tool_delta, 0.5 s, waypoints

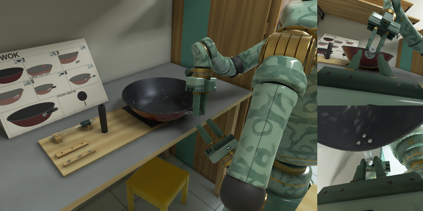R 146 435 712, -5 94 -34, 77 25 59, 23. L 164 468 677, -55 -52 65, 76 1 65, 44. Base. Camera 537, 0 50 87, 100 -1 0

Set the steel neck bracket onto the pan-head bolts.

R501499499500500500477 B500500500
